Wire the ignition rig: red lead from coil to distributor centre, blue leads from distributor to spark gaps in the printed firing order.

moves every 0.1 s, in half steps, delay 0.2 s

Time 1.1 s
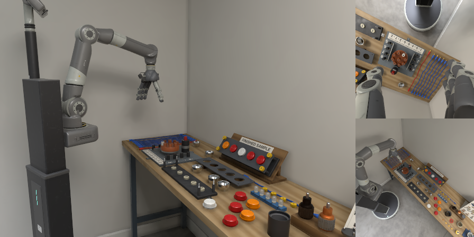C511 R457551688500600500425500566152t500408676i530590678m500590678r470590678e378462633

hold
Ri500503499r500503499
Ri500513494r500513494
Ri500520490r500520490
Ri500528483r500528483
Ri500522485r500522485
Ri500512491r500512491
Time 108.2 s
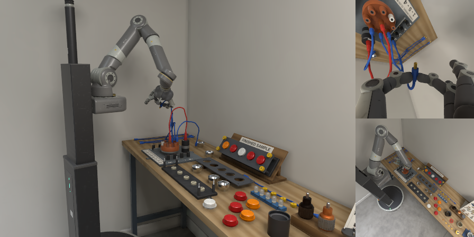C511 R476562681486565575409461517007t500483656i530594676m500514659r470594676e445444683

R537566477529486479500e603588445
R542578474534484474500e606606429
R546590473534482470500e598622420
R550600475531484469500e580628428
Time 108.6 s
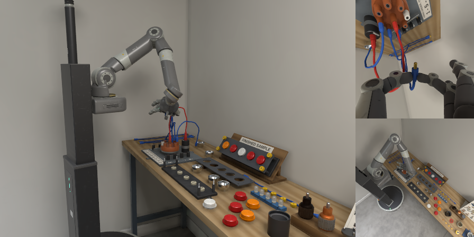C511 R483575677484550585404472498007t500483656i530594676m500514659r470594676e469463674

R544602484524488472500
R528594504514494482500
R515580517504500493500
R504560523
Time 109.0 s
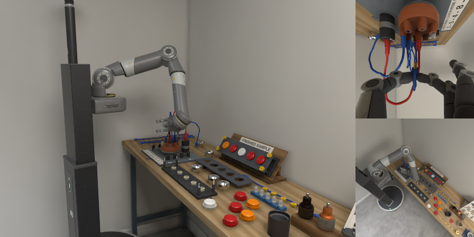C511 R494596672481532593402496481007t500483656i530594676m500514659r470594676e488491657

R497540524
R497520516
hold
hold
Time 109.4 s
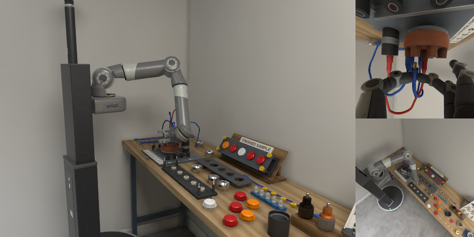C511 R495610677481530593402500480007t500484656i530594676m500514659r470594676e491503657

hold
hold
hold
hold
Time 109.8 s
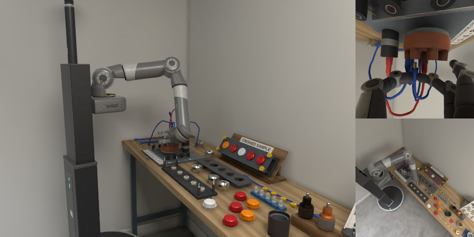C511 R495611677482531593402500481007t500483656i530594676m500514659r470594676e490503658

hold
hold
hold
hold
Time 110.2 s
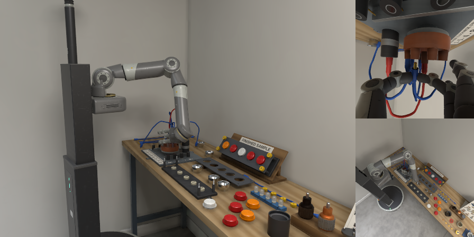C511 R495611677482531593402500481007t500483656i530594676m500514659r470594676e490503658

hold
hold
R502504498
R503510496
